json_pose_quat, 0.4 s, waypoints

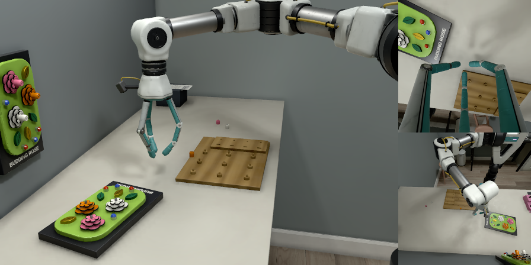R 596 -212 865, 0 0 -100, -27 -96 -1, 25, tips 0 -19 199, 16 10 200, -16 9 199. Base. Camera 243 655 1260, 25 -90 -35, -96 -27 -1
{"arm": {"position": [0.596, -0.212, 0.865], "rotation": [0.003, -0.991, 0.137, -0.001], "gripper": 0.025, "thumb": [0.000, -0.019, 0.199], "index": [0.016, 0.010, 0.200], "middle": [-0.016, 0.009, 0.199]}, "base": [0.000, 0.000, 0.000]}

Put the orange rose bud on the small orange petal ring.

{"arm": {"position": [0.546, -0.361, 0.845], "rotation": [0.001, -0.992, 0.126, 0.001], "gripper": 0.024, "thumb": [0.000, -0.018, 0.199], "index": [0.016, 0.009, 0.199]}}
